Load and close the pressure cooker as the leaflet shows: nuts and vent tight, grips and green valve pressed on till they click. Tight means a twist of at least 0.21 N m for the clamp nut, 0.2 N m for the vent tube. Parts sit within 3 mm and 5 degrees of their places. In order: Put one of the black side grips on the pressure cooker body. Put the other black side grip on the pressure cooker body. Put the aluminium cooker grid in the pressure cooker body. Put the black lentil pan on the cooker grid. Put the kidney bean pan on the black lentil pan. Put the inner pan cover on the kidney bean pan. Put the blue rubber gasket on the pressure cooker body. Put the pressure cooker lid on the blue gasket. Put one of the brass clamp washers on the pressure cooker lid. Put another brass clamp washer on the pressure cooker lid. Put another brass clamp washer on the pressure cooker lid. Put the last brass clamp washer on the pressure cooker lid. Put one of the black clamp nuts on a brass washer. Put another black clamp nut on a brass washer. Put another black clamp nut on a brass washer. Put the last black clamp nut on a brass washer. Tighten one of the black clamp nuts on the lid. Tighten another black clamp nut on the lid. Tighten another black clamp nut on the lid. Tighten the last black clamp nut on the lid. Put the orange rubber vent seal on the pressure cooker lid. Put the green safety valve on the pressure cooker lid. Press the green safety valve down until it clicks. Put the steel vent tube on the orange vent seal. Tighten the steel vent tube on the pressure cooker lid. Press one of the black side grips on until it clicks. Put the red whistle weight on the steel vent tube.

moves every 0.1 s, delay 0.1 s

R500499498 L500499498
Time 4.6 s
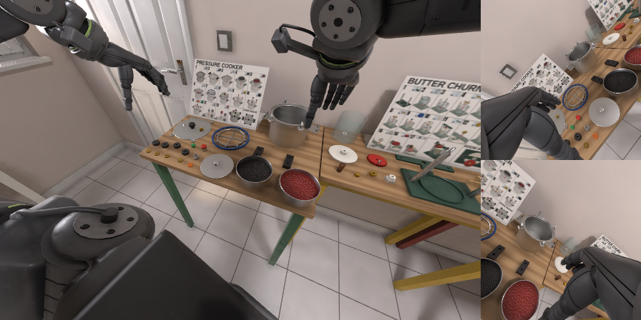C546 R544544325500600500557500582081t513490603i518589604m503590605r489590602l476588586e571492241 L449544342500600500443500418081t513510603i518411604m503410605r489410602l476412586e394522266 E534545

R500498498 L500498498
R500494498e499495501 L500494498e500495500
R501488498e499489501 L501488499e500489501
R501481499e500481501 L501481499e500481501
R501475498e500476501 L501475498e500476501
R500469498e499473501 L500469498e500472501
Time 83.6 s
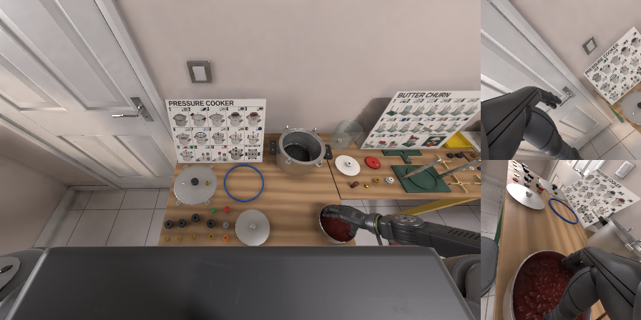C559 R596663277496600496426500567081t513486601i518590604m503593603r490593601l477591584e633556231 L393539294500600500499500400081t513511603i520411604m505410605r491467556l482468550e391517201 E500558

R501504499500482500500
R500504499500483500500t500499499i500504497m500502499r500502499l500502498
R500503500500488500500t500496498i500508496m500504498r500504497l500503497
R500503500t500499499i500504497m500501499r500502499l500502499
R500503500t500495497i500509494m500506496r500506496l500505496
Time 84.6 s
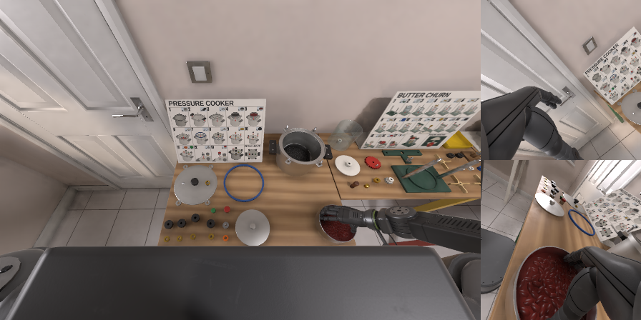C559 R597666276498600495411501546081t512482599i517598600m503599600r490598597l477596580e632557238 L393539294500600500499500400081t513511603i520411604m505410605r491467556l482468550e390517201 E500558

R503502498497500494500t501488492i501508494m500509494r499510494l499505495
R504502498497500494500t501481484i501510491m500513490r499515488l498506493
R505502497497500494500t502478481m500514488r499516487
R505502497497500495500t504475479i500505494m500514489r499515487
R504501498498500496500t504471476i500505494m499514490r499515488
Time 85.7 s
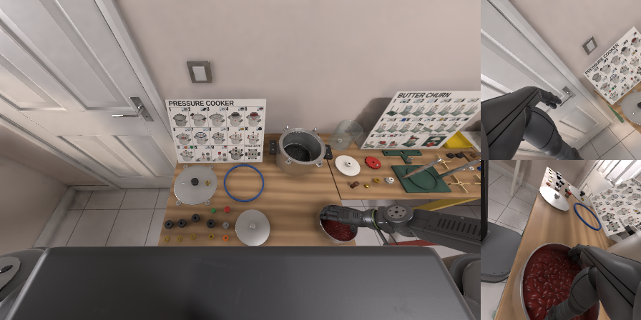C559 R599666275507599491412510546081t508490601i518608591m504607591r491606590l475603572e633556237 L393539294500600500499500400081t513511603i520411604m505410605r491467556l482468551e391517200 E500558

Rt512460463m497518490r497518485
Rt511460462m497518489r497519484
R501502500i500507495m497518489r497519483
R501503499t510459463i500507495m497518488r497519482
Rr496519482
Ri501507494m497518487r496519481
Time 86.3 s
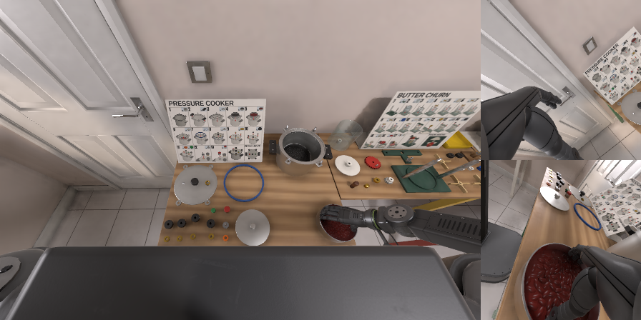C559 R599666275506599491412510546081t507492601i517609590m504609592r490608590l474604571e633556237 L393539294500600500499500400081t513511603i520411604m505410605r491467556l482468550e391517201 E500558

R500503500t509458463i501507494m497518487r496520480
hold
Rr496520479
Rt508458462i502507494m497518486r496521479
R500501500r496521478
R500497500t508458463
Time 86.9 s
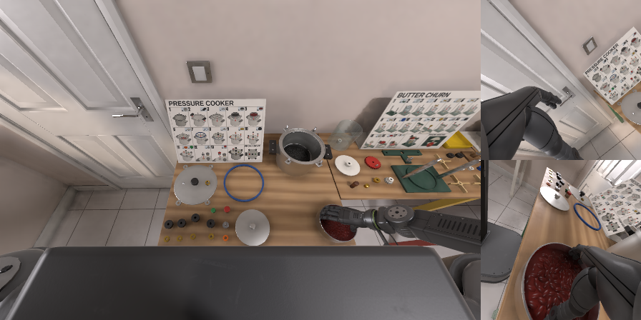C559 R599666275506599491412510546081t506492601i517610590m504610592r490609589l474605570e632556237 L393539294500600500499500400081t513511603i520411604m505410605r491467556l482468550e390517201 E500558

R499491501t509457463r496520478
R499484502t510457463
R497474506i503507495r497520478e501492480
R494462511500501500500t511457463e500487478 Le500500500
R491453518501503500500r497520477e500486479
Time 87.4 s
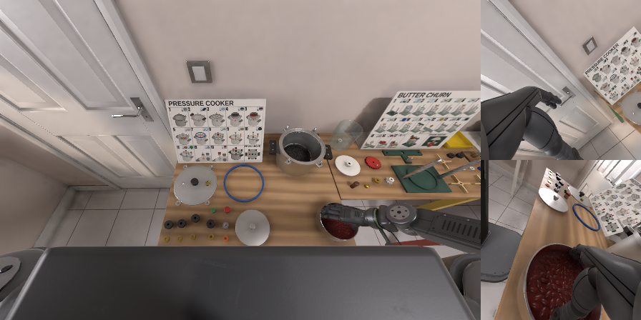C559 R599662275507599491412511546081t502493601i516610589m503611591r489610588l474605570e632555233 L393539294500600500499500400081t513511603i520411604m505410605r491467556l482468551e390517200 E500558

R488449525501505500500i504506495m497516487
R486449530501506500500m497515487
R484450534501507500500t511457463
R484452536501508500500i505506495
R483454539501509500500t511457463m498515487r498520477
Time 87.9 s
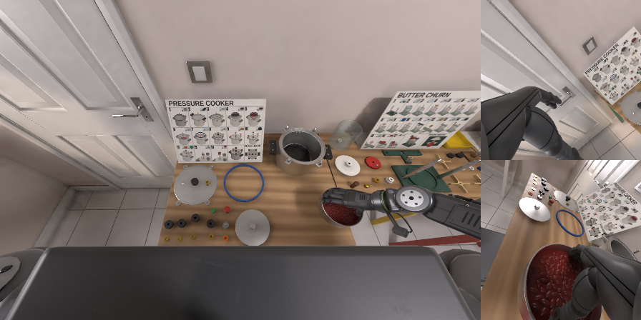C559 R594644285507599491415511551081t502494601i517610589m503611591r489611588l474605570e632551226 L393539294500600500499500400081t513511603i520411604m505410605r491467556l482468550e390517200 E500558

R482456540501510500500t511457463
R481458543502510500500t511457463
R480463546502510500500t511457463i505506495
R479469549502510501500t511457463m497514487
R479476552502510501500t511457463r497519477
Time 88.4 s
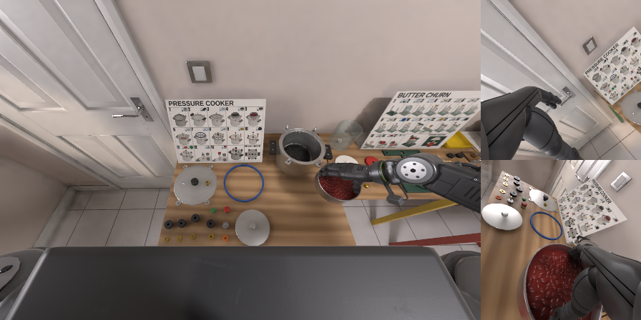C559 R588627302506599491422511562081t502494601i517610589m504611591r490611588l474605570e633551232 L393539294500600500499500400081t513511603i520411604m505410605r491467556l482468550e390517200 E500558

R479482555502510501500t511457463
R479489557502509500500
R479494557502509500500t511457463i505506496m496514489
R479499557502508500500r496520478e486508554
R479504556502508500500t511457463e482505555
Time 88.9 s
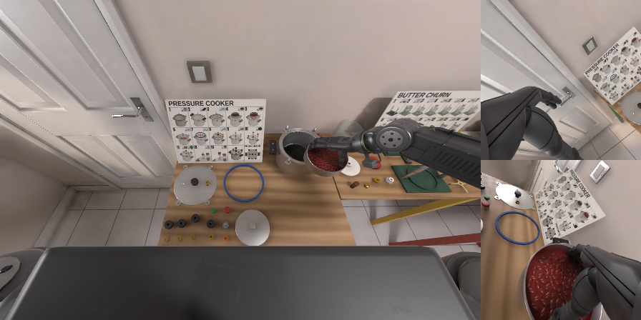C559 R580620324505600491431509572081t502494601i518610590m504611590r490610587l474605570e631554251 L393539294500600500499500400081t513511603i520411604m505410605r491467556l482468550e390517200 E500558

R480510554502506500500i505506495e479507553
R482516550502505500500t511457463m496514490
R485521541502504500500
R490523529t511457463r495520478
R494520517
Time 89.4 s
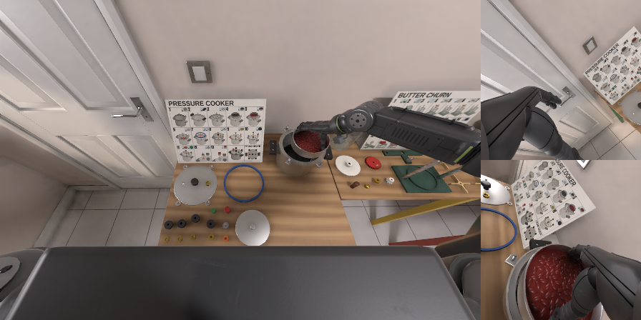C559 R572625345503600492438509578081t502494601i518610590m504611590r490611587l474605570e623558271 L393539294500600500499500400081t513511603i520411604m505410605r491467556l482468550e391517200 E500558

R498513507t511457463i505506494m496514490
Rt511457463m496514491
Rt511457463
Rt511457463
Rt511457463m497513490
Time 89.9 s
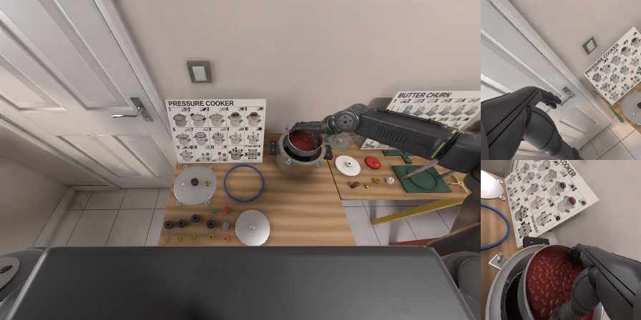C559 R571631350503600492439508579081t502494601i518610589m502612591r489611588l474605570e620561275 L393539294500600500499500400081t513511603i520411604m505410605r491467556l482468551e391517200 E500558

R500499499500500501500
R501501499497500505500t511457463m498513490r497520477
R503505499494500508500
R504513499494500508500t511457463m498512490
R503521498
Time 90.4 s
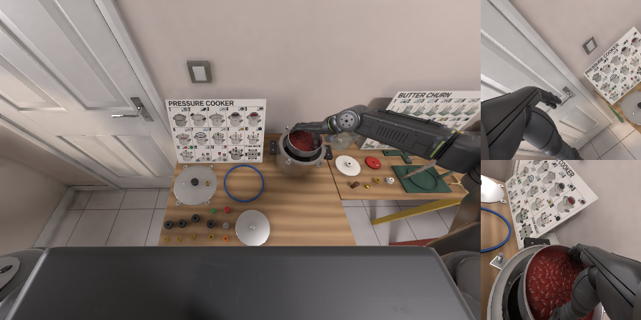C559 R571632350498599489438508578081t502494601i518610589m503612591r489611588l474605570e620561275 L393539294500600500499500400081t513511603i520411604m505410605r491467556l482468550e391517200 E500558

R501531499t512457463i503507495
R501538499m498512491r497520478
R500537499500500500500
R500530499i503507495m499512491r498520478
R500518498
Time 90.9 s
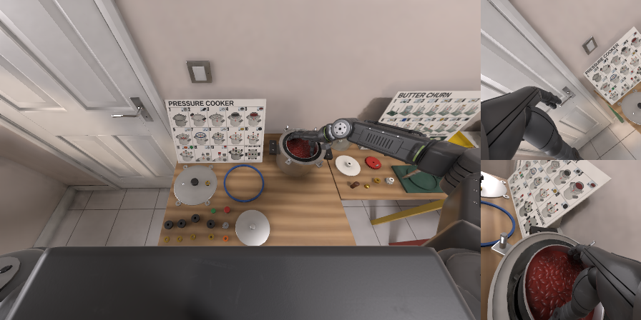C559 R572645350495599486438508578081t502493601i518610590m503611591r489611588l474605570e617568277 L393539294500600500499500400081t513511603i520411604m505410605r491467556l482468550e391517200 E500558

R500508499
Rt511457463m499511491
Ri502508494r497520477
Rt512457463
Ri501508493
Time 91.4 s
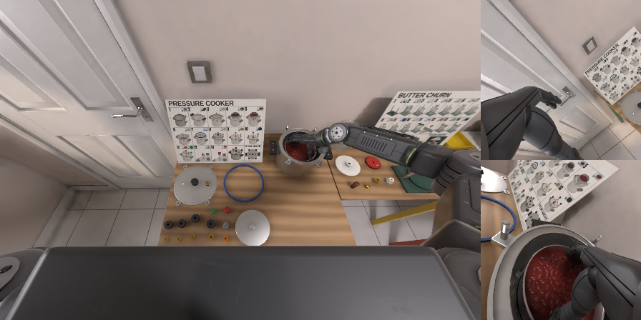C559 R572649350495599486438508578081t502493601i519609591m503611590r490611588l474605570e616570278 L393539294500600500499500400081t513511603i520411604m505410605r491467556l482468551e391517200 E500558

Rm499511492
R500500498t511457463i501508492e500497501
R501505498
R501508497t511457463
R500508498t511457463i501508493m499511493
R500506498t511457463
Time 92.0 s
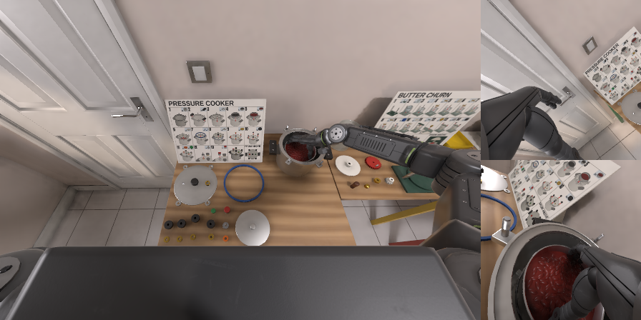C559 R572651349495599486438508578081t502493601i518610590m503611590r489610588l474605570e616570279 L393539294500600500499500400081t513511603i520411604m505410605r491467556l482468550e391517200 E500558

Rt511457463
Rm499510493
Rt512457463r498521476
Ri501509493
hold
Rt511466480i500502499m500503499r499510492l501498502
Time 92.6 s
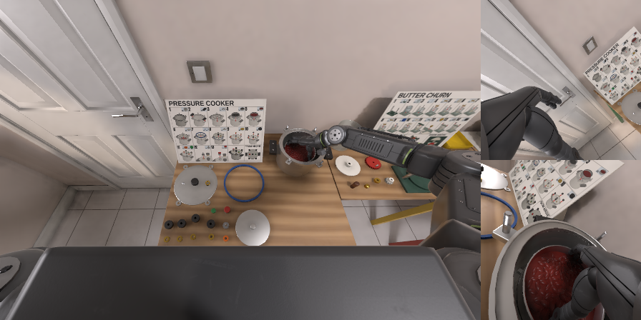C559 R572652349495599486438508578081t502493601i518610590m503611591r489610588l474605570e615571279 L393539294500600500499500400081t513511603i520411604m505410605r491467556l482468550e391517200 E500558

R501500501502498501500t510479491i500500501m500500499r500501500
R502500504503495502500t509491498i500495503m500497501r500496503l501497504
R503500505503493503500t508509504i500489506m500494503r500497503
R503500506503493503500t507529505i499481508m500491504r500498502l500499501
R502500506504495504500t505531504i499483507m500491504r500498502l500499501
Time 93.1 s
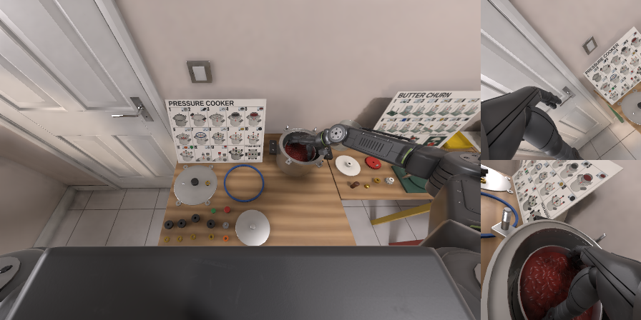C559 R572652351494599488434505575081t511494603i517601595m503605594r490605593l476601575e615572279 L393539294500600500499500400081t513511603i520411604m505410605r491467556l482468551e391517200 E500558

R500500505505497504500t503527500i500486505m500492504r499497502l501497503
R499500503504499504500t502517498i500491503m500494503r499497502l501497503
R498499502504500503500t500513498i500492503m500494503r499497503l501496504
R499498501t498505498i500490504m500489506r499495504l500494505
R499496500t498495501i500495503m500492505r499492505l500492506
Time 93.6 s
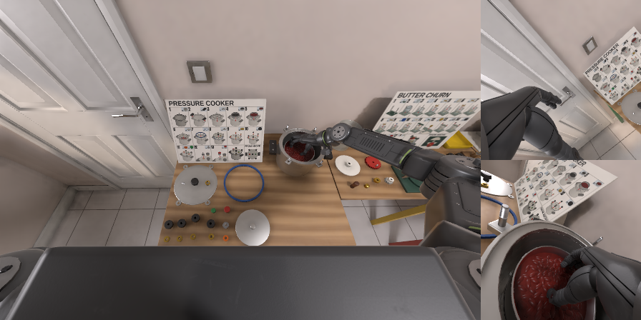C559 R572652353490599493431498572047t515527605i517581603m504593599r490599597l477596579e614575279 L393539294500600500499500400081t513511603i520411604m505410605r491467556l482468550e391517200 E500558

R500494499501500501500t498466500i501505502m500494505r499489504l499492506
R500493499t499463499i501509500m500503502r500495502l500496503
R500494499t500471496i501511497m500505500r500500501l500499500
Rr500502500
Rr500501500
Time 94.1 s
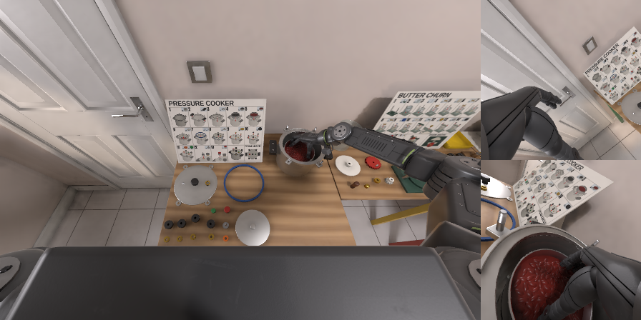C559 R572650353489599494431496572081t513490603i518586605m504590605r489591602l476588586e615574278 L393539294500600500499500400081t513511603i520411604m505410605r491467556l482468550e391517200 E500558

Rm500501500
R500499499t500502501i500502499m500498501r500498500l500501499
R500497499m500498501
R500494499
R500488499
R500481499
R500473498
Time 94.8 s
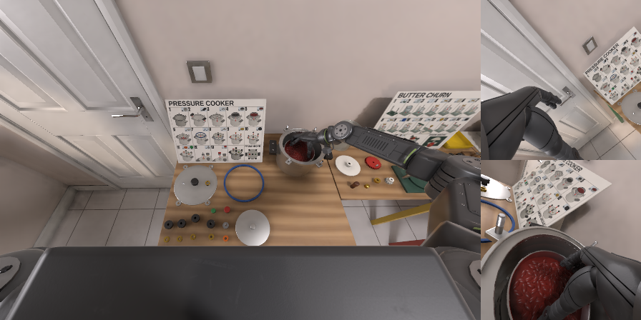C559 R572648353489599494431496572081t513490603i518585605m504589605r489589602l477585587e616574277 L393539294500600500499500400081t513511603i520411604m505410605r491467556l482468550e391517200 E500558

R500468499
R501469499
R500474499
R501484499
R500491499
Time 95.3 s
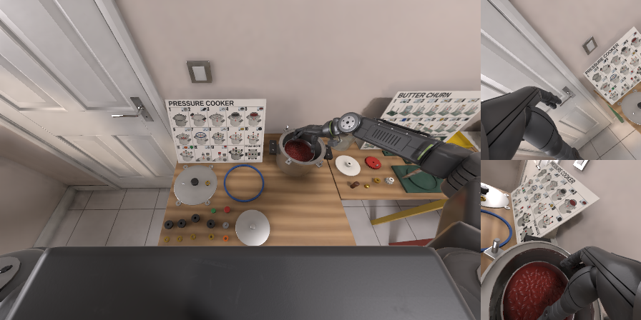C559 R572638353489599494431496572081t513490603i518585605m504589605r489589602l477585587e619568276 L393539294500600500499500400081t513511603i520411604m505410605r491467556l482468550e391517200 E500558

hold
hold
hold
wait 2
R499498498
hold
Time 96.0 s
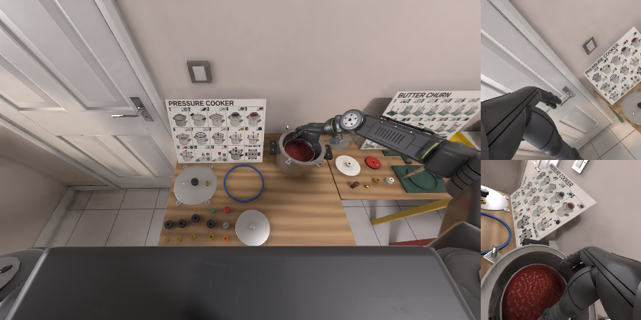C559 R572635353489599494431496572081t513490603i518585605m504589605r489589602l477586587e619568275 L393539294500600500499500400081t513511603i520411604m505410605r491467556l482468551e391517200 E500558

hold
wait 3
Rt500499500i501503499r500489502l500498501
Ri502503499m501500500r500465495l501479505
Ri502503499r502448472l505454494
Rm501501500r502460457l506451470
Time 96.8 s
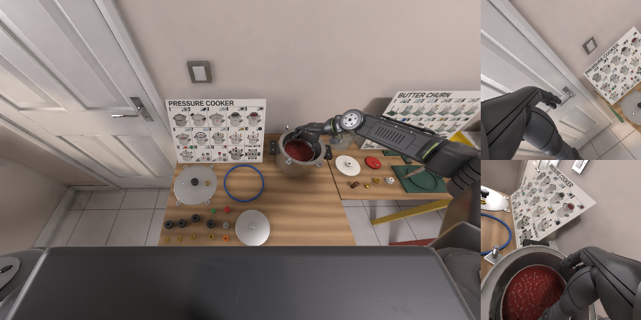C559 R572635353489599494431496572081t513489603i518586605m504589605r489574603l477580590e619567275 L393539294500600500499500400081t513511603i520411604m505410605r491467556l482468550e391517200 E500558

Rr502481464l503471461
Rl501494472
Rr500500496l500501488
Rt500501500i501500500m501499500r500501496l500500496
R496497494t500504501i500498500m501498500l500500498
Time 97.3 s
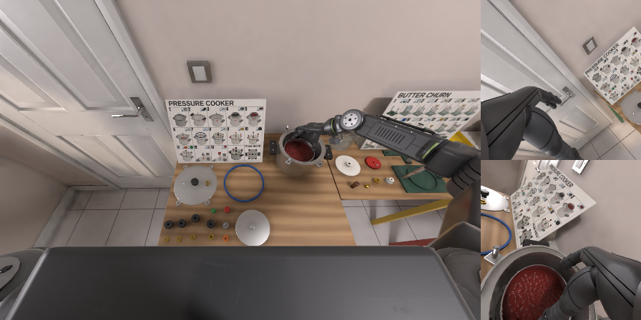C559 R572635353489599494431496572081t513489603i520587605m505590605r491533559l482533552e619567275 L393539294500600500499500400081t513511603i520411604m505410605r491467556l482468550e391517200 E500558

R489494487i500501500m500499500
R479490475501499499500t500504501i500499500m500499500
R469486465t500512503i500498501m500495501r500500498l501500499
R461485457501498499500t500504500i500500499m500496500r500500499l501500500e510484489
R456486451501498498500t500502500i500500499m500495500e508488490
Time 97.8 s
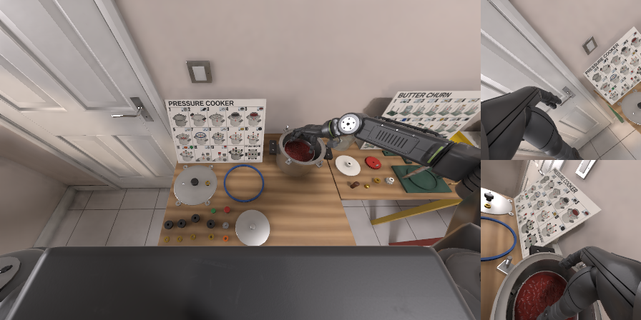C559 R566633347490599495431497572076t513496605i520582606m505587605r491534556l482533550e621565272 L393539294500600500499500400081t513511603i520411604m505410605r491467556l482468550e391517200 E500558

R455492449501498498500t500499499i500499499m500496500e505493493
R454499449501498498500t500502499i500496500m500495500
R456509449501497498500i500496500m500495500
R457516448501497498500t500503500i500496500m500495500
R459522448501497498500t500504500i500496500m500495500
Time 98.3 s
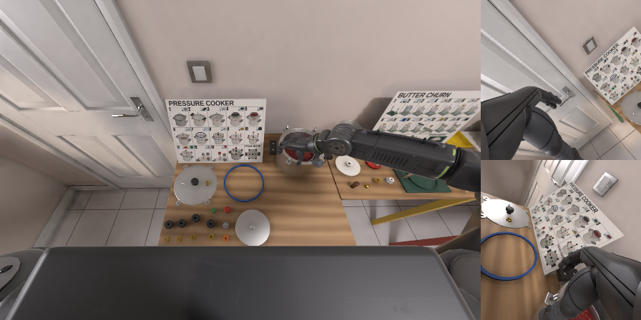C559 R549631328493600496429498570066t513501605i520579606m505579605r492534555l482533550e623563270 L393539294500600500499500400081t513511603i520411604m505410605r491467556l482468550e391517200 E500558

R460526448502497498500t500505500i500496500m500495500
R461528448502497498500i500496500m500495500
R463529448502497498500t500504500i500496500m500495500
R464529447t500505500i500496500m500495500
R465530447501498498500i500496500m500496500
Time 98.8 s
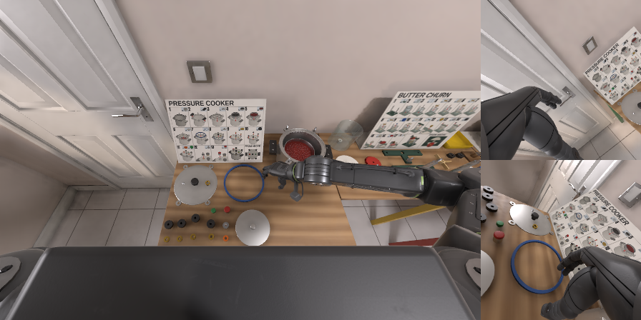C559 R533641308497600498426499567054t513506604i520573606m505572605r492534555l482533550e620575271 L393539294500600500499500400081t513511603i520411604m505410605r491467556l482468550e391517200 E500558

R466529445502498498500t500504500i500496500m500496500
R468527443t500504500i500496500m500496500e477542493
R473524445501498499500t500502500i500499500m500499500
R479522448t500514498i500493499m500493498r500500499l500500499
R486521458t500502500i500498500m500499500r500500501l500499500
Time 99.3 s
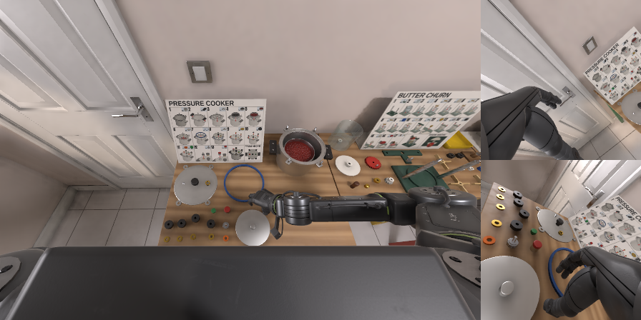C559 R520653287500600500424500565042t513512605i520567606m505566605r492534555l482533550e611592269 L393539294500600500499500400081t513511603i520411604m505410605r491467556l482468550e391517200 E500558

R492520470l500499500
R496515482r500500501l500500501
hold
R500504497501500500500
hold
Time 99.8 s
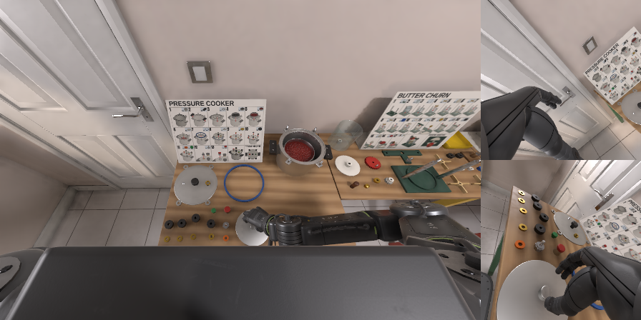C559 R516660276500600500424500565038t513514605i520565606m505565605r492534556l482533550e608600264 L393539294500600500499500400081t513511603i520411604m505410605r491467556l482468550e391517200 E500558

hold
hold
R501506499
R502513500
R502519500499499500500
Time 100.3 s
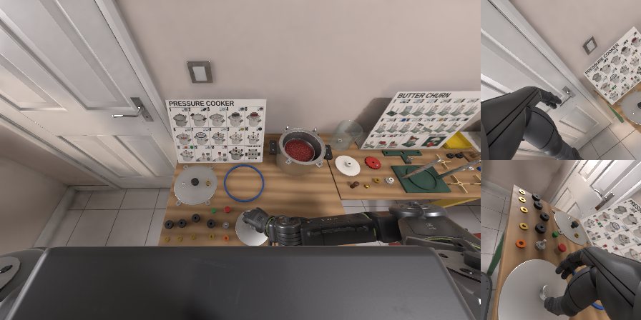C559 R516661275500600500424500565038t513514605i520565606m505565605r492534556l482533551e607600264 L393539294500600500499500400081t513511603i520411604m505410605r491467556l482468550e391517200 E500558

R502520500
R501517499
R501513499500500500500
hold
hold
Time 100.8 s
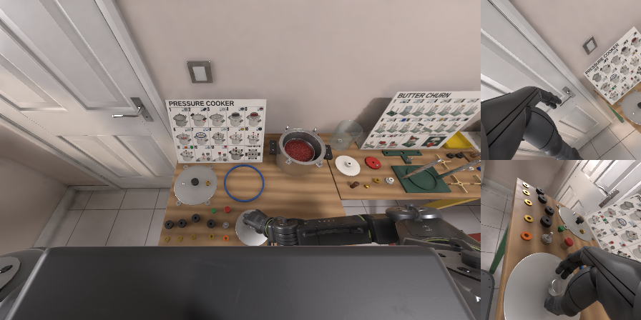C559 R516668275500600500423500564038t513514605i520565606m505565605r492534556l482533551e606602263 L393539294500600500499500400081t513511603i520411604m505410605r491467556l482468550e391517200 E500558

hold
Rt500503500i500497500m500497500
Rt500509500i500491500m500491500
Rt500512500i500488500m500488500
Rt500512500i500487500m500487500
Rt500504500i500497500m500499500
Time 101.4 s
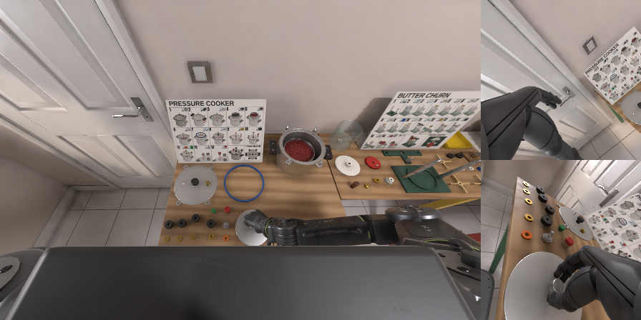C559 R516668275500600500423500564019t513523605i520555606m505555606r492534556l482533551e606602262 L393539294500600500499500400081t513511603i520411604m505410605r491467556l482468550e391517200 E500558

Rt500505498i500498499m500498498r500500499l500500499
Rt501514495i499495497m500494496r500500497l501500498
hold
Rt501512496l501500498
Rt501514496i499493498m499491497r500500498l501500498
Rr500500498
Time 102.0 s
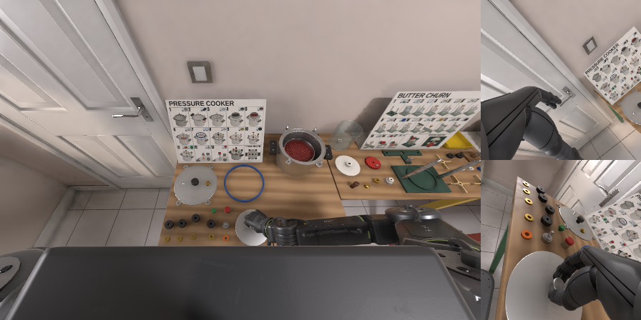C559 R516669275500600500423500564015t513526604i520553605m506554605r492534553l483533548e606602262 L393539294500600500499500400081t513511603i520411604m505410605r491467556l482468550e391517200 E500558

Rr500500498l500500498
hold
Rr500500498l500500498
hold
hold
Rr500501498l500501499
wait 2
R502490501e503495506
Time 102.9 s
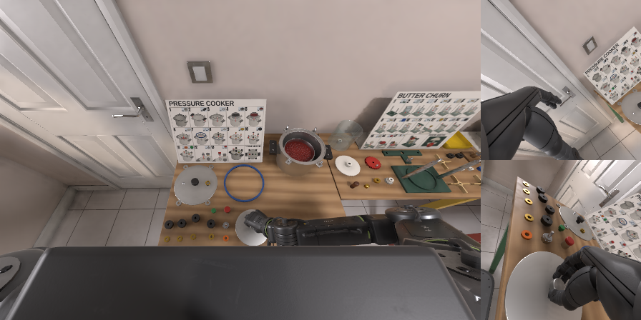C559 R516668275500600500423500564015t513526604i520552605m505553605r492534549l482534544e606602262 L393539294500600500499500400081t513511603i520411604m505410605r491467556l482468550e391517200 E500558

R503480505r500501499l500501499
R507469514
R511464524
R517461536t500516494i499492498m500491496r499501499
R522460546t501518493i499491497m500490495
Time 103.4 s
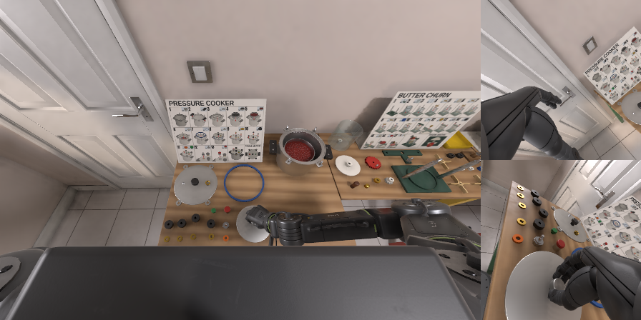C559 R518661279500600500423500564015t513526604i520552605m505553605r492535548l482535543e609597265 L393539294500600500499500400081t513511603i520411604m505410605r491467556l482468550e391517200 E500558

R526459551t501521492i499490497m500489495
R528458552t501520492
R530456550i498491497e521451509
R532453547
R534451544
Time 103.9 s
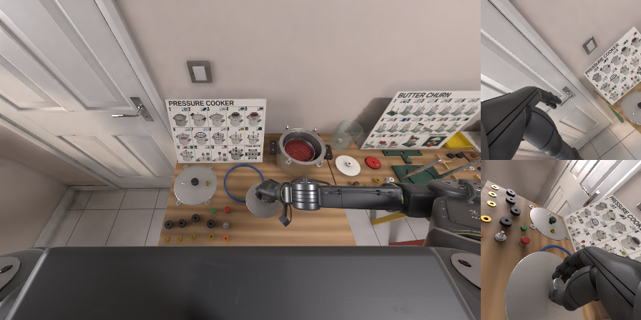C559 R527645298500600500423500564014t513526604i520551605m505553605r491536547l482535543e617581271 L393539294500600500499500400081t513511603i520411604m505410605r491467556l482468550e391517200 E500558

R535451541
R536454541
R537460541
R540469545500501500500
R543478549
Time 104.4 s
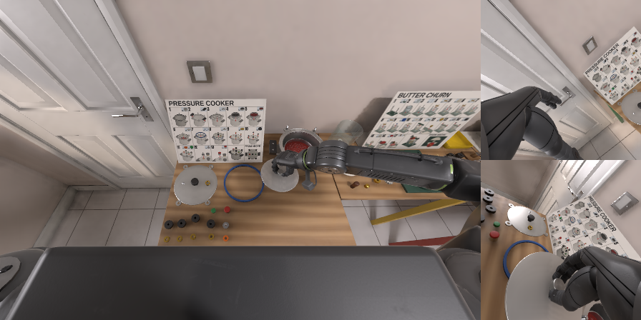C559 R541627316500600500423500564014t513526604i520552605m505553605r491536547l482535543e624564268 L393539294500600500499500400081t513511603i520411604m505410605r491467556l482468550e391517200 E500558

R545486553
R545493555
R545501555
R543508554
R539515548
